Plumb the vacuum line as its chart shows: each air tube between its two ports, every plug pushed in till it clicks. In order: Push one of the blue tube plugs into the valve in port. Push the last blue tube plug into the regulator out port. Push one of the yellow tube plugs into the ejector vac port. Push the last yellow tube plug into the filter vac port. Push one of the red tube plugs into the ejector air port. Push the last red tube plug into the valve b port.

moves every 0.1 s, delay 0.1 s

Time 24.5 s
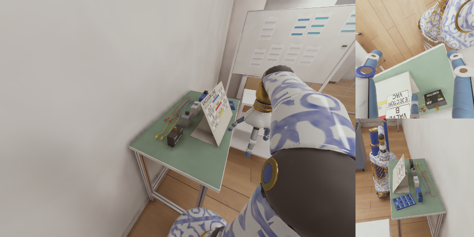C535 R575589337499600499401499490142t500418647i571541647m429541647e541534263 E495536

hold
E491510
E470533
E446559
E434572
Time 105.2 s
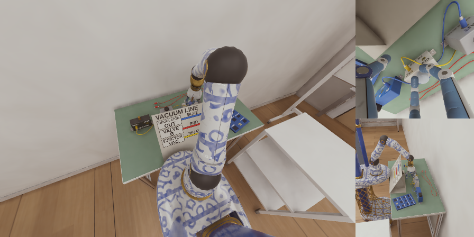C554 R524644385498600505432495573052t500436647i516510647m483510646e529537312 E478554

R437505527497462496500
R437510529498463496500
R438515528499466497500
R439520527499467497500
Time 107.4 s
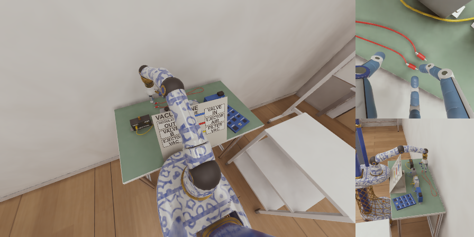C554 R458664411506600503408507461063t500420644i516510647m483510646e498579344 E478554

Rt500486494
Rt500491496
Rt500493496
Rt500492496
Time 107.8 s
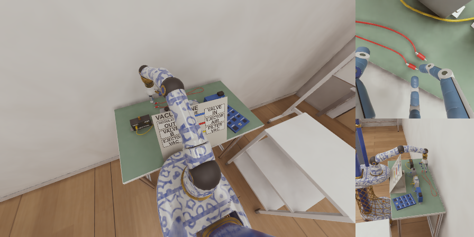C554 R458664411506600503408507461076t500400635i516510647m483510646e498579344 E478554

Rt500493496
Rt500494496
Rt500492494
R501500499500501500500t500493494
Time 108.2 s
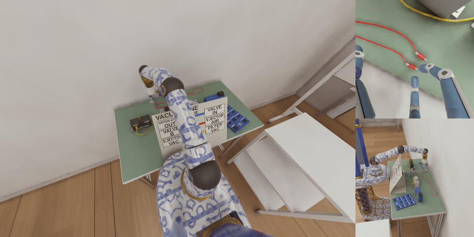C554 R458664411506600503408507461082t500390629i516510647m483510646e498579344 E478554

R507502495500503500500t500494494
R514505492500506500500t500497496
R516509491500507500500t500497497
R514514491500506500500
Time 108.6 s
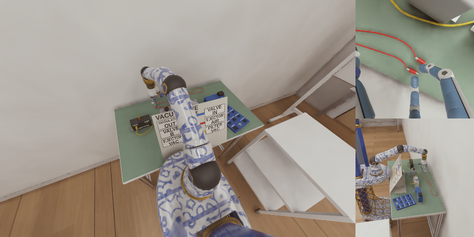C554 R462666409506600502406507466084t500388627i516510647m483510646e500576343 E478554

R510517493500504500500
R507517496500503500500
R504514499
R501510500
